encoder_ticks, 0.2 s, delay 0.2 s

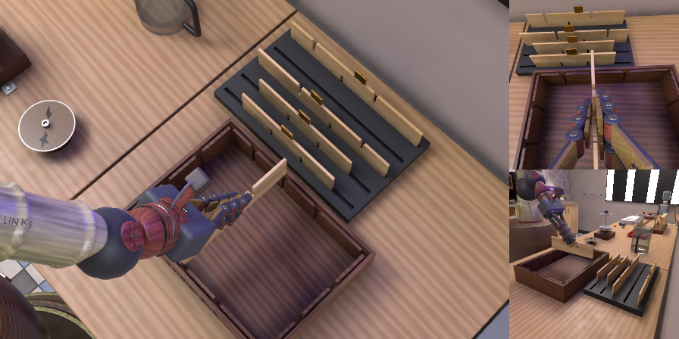R joints 49 -14 53 108 -83 -21 -124, 455 -334 145, 62 -17 -77, -27 -96 0, 4. Torso joints 169. Base. Camera 180 -572 1148, 31 22 -92, 52 -86 -3
2601,1892,2652,3274,1100,1814,639,4,169,0,0,2048

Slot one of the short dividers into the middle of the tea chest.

2601,1875,2733,3229,1157,1811,575,0,169,0,0,2048
